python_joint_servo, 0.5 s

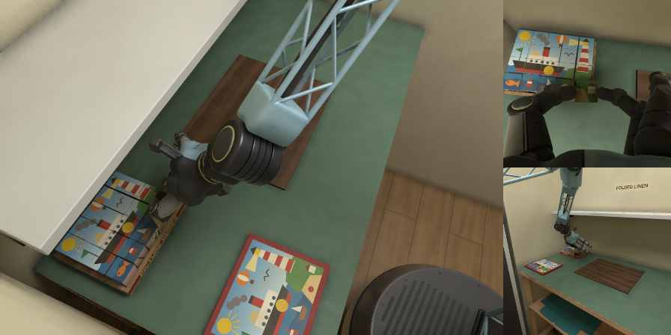R joints 15 66 47 106 47 -40 17, 823 257 101, 62 14 -77, 24 -97 1, 32, tips 0 -29 158, 30 111 167, 0 26 160, -30 110 168. Torso joints 620. Camera 482 459 738, 30 -45 -84, -83 -56 1
arm.servo_j([0.259, 1.152, 0.812, 1.857, 0.822, -0.702, 0.299])
arm.gripper.move(0.032)
arm.move_thumb(0.000, -0.029, 0.158)
arm.move_index(0.030, 0.111, 0.167)
arm.move_middle(0.000, 0.026, 0.160)
arm.move_ring(-0.030, 0.110, 0.168)
torso.move(0.620)

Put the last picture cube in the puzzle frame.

arm.servo_j([0.225, 1.161, 0.811, 1.827, 0.862, -0.750, 0.321])
arm.gripper.move(0.017)
arm.move_thumb(0.000, -0.028, 0.157)
arm.move_middle(0.000, 0.023, 0.160)
